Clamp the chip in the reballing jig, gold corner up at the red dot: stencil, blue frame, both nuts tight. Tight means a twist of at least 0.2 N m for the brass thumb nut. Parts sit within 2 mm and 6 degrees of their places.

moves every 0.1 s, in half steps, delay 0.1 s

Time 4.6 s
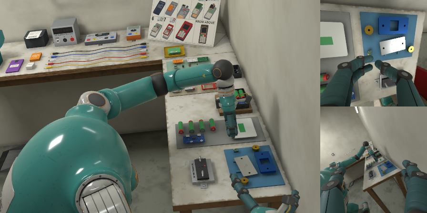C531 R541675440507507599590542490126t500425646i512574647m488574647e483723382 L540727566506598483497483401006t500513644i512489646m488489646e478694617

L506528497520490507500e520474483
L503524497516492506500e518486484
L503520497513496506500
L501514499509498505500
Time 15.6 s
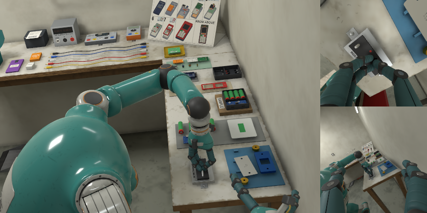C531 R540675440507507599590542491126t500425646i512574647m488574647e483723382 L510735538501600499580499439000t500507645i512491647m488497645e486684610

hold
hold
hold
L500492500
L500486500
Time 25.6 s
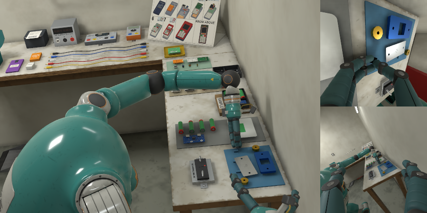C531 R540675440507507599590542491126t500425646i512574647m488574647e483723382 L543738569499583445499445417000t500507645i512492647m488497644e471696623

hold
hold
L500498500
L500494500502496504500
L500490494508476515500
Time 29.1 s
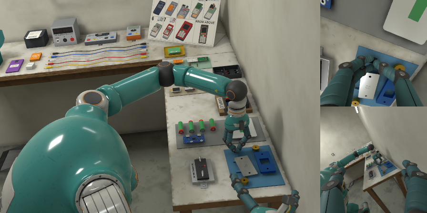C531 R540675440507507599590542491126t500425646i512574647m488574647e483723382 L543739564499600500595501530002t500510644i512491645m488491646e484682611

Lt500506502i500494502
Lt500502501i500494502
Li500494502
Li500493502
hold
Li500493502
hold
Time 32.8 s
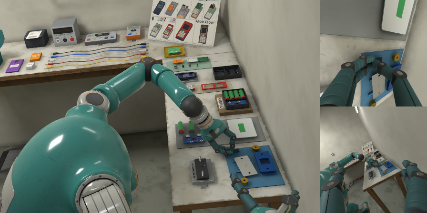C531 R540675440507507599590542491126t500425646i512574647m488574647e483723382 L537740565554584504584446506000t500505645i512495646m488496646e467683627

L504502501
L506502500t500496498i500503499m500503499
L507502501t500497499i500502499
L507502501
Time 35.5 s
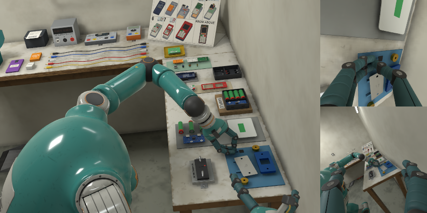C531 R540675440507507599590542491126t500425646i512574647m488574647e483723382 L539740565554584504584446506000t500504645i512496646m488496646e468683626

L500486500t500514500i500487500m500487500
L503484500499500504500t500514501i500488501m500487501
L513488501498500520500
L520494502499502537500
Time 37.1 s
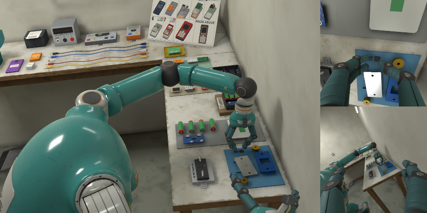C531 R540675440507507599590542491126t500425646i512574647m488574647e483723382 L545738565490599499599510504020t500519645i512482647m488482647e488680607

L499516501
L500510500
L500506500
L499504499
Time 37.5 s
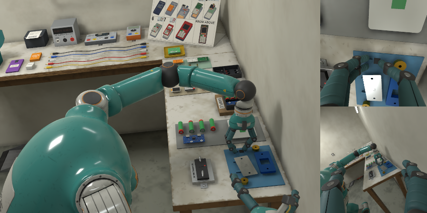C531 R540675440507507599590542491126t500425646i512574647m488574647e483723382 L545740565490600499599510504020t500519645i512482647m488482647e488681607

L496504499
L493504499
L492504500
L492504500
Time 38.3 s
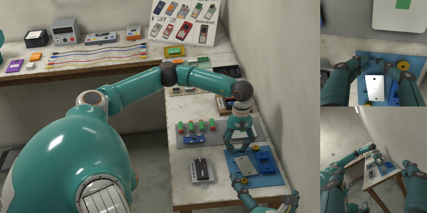C531 R540675440507507599590542491126t500425646i512574647m488574647e483723382 L543740565491600499599509504021t500520645i512482647m488482647e487681609

hold
Lt500498500
hold
Lt500498499
L494504500
hold
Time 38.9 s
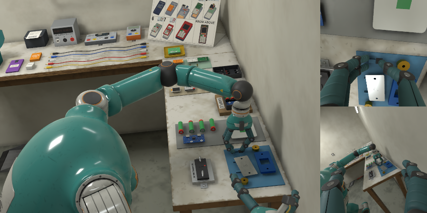C531 R540675440507507599590542491126t500425646i512574647m488574647e483723382 L543740565491600499599509504020t500519646i512482647m488482647e487681609

hold
L497502500t500497499
L497500500
L497498500
hold
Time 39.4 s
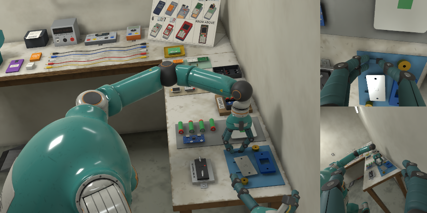C531 R540675440507507599590542491126t500425646i512574647m488574647e483723382 L543740565490600499599510504020t500520646i512482647m488482647e486681609

L497496500501498499500t500497499
L497494500501498496500
L497494500
L496496499500500497500
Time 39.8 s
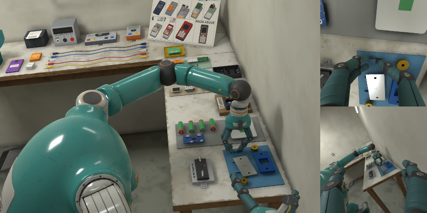C531 R540675440507507599590542491126t500425646i512574647m488574647e483723382 L542739565492600500600508505018t500518645i512482647m488482647e486680610

L496498499500502494500t500501501
L496498502t500502501
L496498502500500497500
L499500499t500501500
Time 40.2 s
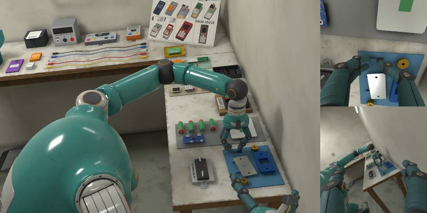C531 R540675440507507599590542491126t500425646i512574647m488574647e483723382 L541738565495600500600505504019t500518646i512482647m488482647e484680612

hold
hold
L507502501500500506500
L513502501500500508500
L511506499499500507500
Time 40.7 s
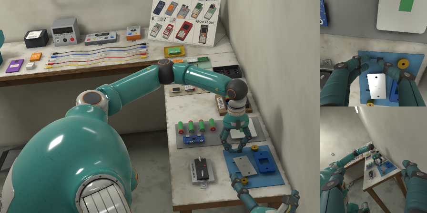C531 R540675440507507599590542490126t500425646i512574647m488574647e483723382 L542739565493600500600507504019t500519646i512482647m488482647e486680609

L507510501499500504500
L501510501
L500506500
L496504499
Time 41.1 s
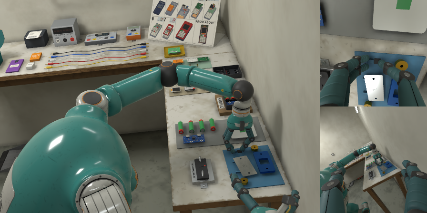C531 R540675440507507599590542490126t500425646i512574647m488574647e483723382 L543740565490600499599510504019t500519645i512482647m488482647e487681608

L493504499
L492504500
L492502500
L492502500
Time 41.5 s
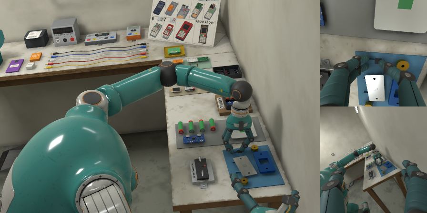C531 R540675440507507599590542490126t500425646i512574647m488574647e483723382 L543740565491600499599509504021t500520646i512482647m488482647e486681609

L493500499
L493498499
L493496499
L493494499500500500500t500496499
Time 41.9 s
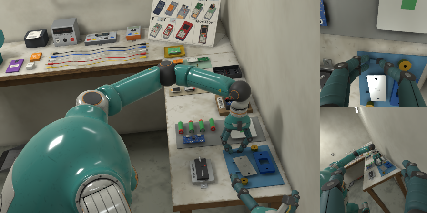C531 R541675440507507599590542491126t500425646i512574647m488574647e483723382 L541740565491600499599509504022t500521646i512482647m488482647e485681610

L493492499500500497500
L492494500501500496500t500496499
L492496500501500496500t500496499
L492496500501500496500
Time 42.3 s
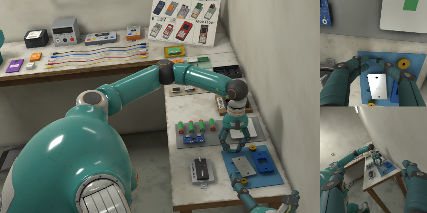C531 R540675440507507599590542491126t500425646i512574647m488574647e483723382 L540738565493600500600507504021t500520646i512482647m488482647e484680612

L490496499500500497500t500496499
L489498501500500497500
L489500501500500497500
L489502501500500497500
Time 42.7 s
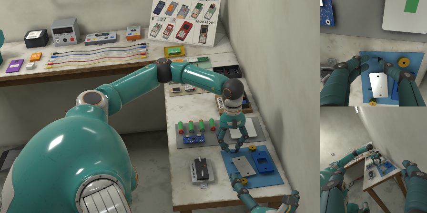C531 R540675440507507599590542491126t500425646i512574647m488574647e483723382 L538737565497600500600503504021t500520646i512482647m488482647e482679614

L489504501500500497500t500496499
L489506501500500497500t500497499
L490506499500500497500
L493502499t500501500
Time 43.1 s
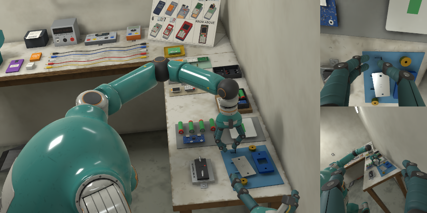C531 R540675440507507599590542491126t500425646i512574647m488574647e483723382 L536737565499600500600501504017t500516645i512482647m488482647e480679616

L493498499t500503501
L493498499
L492500500
L493500502
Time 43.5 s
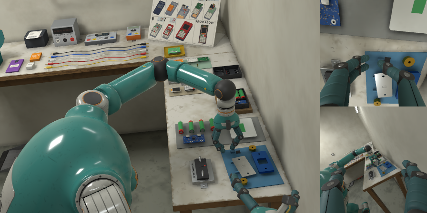C531 R540675440507507599590542491126t500425646i512574647m488574647e483723382 L534737565500600500600500504019t500518645i512482647m488482647e479679617

L494500500
L494500497
L494498497
L500492500
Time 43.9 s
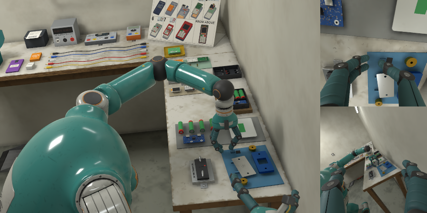C531 R540675440507507599590542491126t500425646i512574647m488574647e483723382 L533737565500600500600500504019t500519645i512482647m488482647e479679617

L504484501
L507482501
L508484500
L506490500
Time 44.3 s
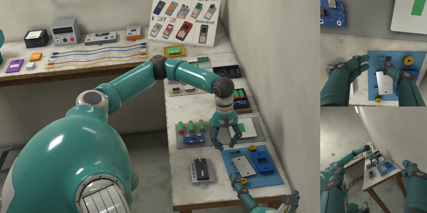C531 R540675440507507599590542491126t500425646i512574647m488574647e483723382 L533734565500600500600500504019t500519645i512482647m488482647e479677617

hold
hold
L510502498500496503500
L520506496500490508500
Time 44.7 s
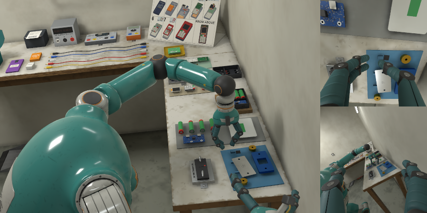C531 R540675440507507599590542491126t500425646i512574647m488574647e483723382 L534733565500600500600500505019t500519645i512482647m488482647e480677616

L528512499499492513500
L533518503499498513500
L530520503499500513500
L523520502498500511500
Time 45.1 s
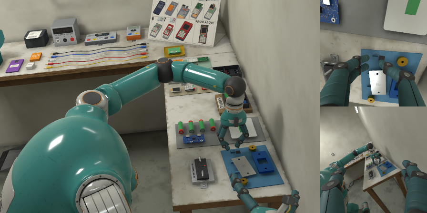C531 R540675440507507599590542490126t500425646i512574647m488574647e483723382 L540736564491600499599509509019t500519645i512482647m488482647e486680609

L513518501499500507500
L504516501
L500510500
L497504500
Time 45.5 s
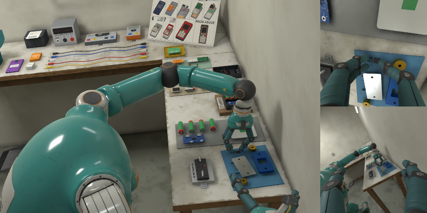C531 R540675440507507599590542490126t500425646i512574647m488574647e483723382 L542740565486599499599514509019t500519645i512482647m488482647e488681607

L494502500
L492502500
L492502500
L493502499
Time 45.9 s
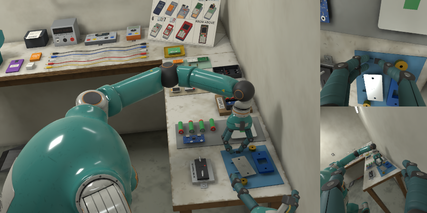C531 R540675440507507599590542491126t500425646i512574647m488574647e483723382 L541740565486599499599514509020t500519646i512482647m488482647e487681608

L493502499
L493502499
L493500499
L493498499
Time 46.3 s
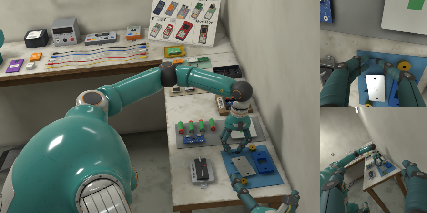C531 R540675440507507599590542491126t500425646i512574647m488574647e483723382 L540740564486599499599514509020t500520646i512482647m488482647e486681609

L493498499500500500500
L493496499500500497500t500497499
L493494499500500494500
L492494500500500494500t500496499
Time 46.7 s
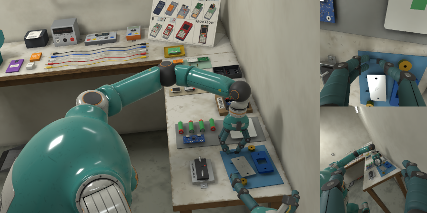C531 R541675440507507599590542491126t500425646i512574647m488574647e483723382 L539739564487599499599513509022t500521646i512482647m488482647e486681610

L492496500500500494500t500496499
L490496499501500493500
Lt500501500
hold
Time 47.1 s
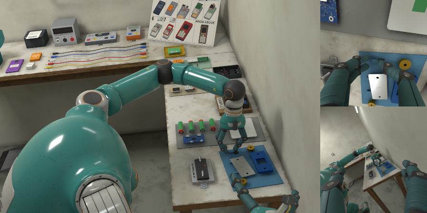C531 R540675440507507599590542491126t500425646i512574647m488574647e483723382 L537738564492600499599508509018t500517645i512482647m488482647e483680613

hold
L500496500t500499500i500501500m500501500
L500490500t500495499i500504499m500504499
L503486500500494500500t500499500i500501500m500501500
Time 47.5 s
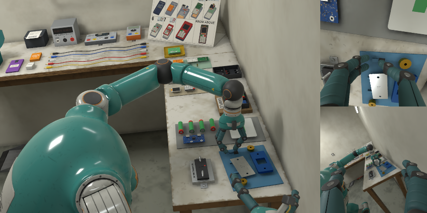C531 R540675440507507599590542491126t500425646i512574647m488574647e483723382 L537738564493600499599507509019t500518645i512483647m488482647e483680613

L504486498501482499500t500497499i500503499m500503499
L508488497504456498500t500498500i500502500m500503500
L514492496504432498500i500501500m500502500e504486493
L518498498504418498500t500496499i500503499m500504499
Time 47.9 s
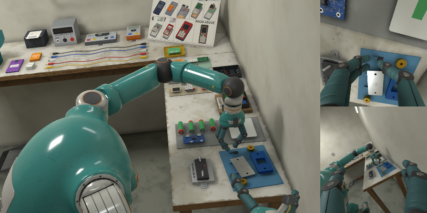C531 R540675440507507599590542491126t500425646i512574647m488574647e483723382 L538735564494600500596506526013t500515645i512485646m488485646e483678612

L520500496506412497500t500501500i500500501m500501500
L514502496504412498500t500498499i500503499m500503499
L510498498503412497500t500501500i500499500m500499500
L503502500504412496500t500497499i500502499m500502499
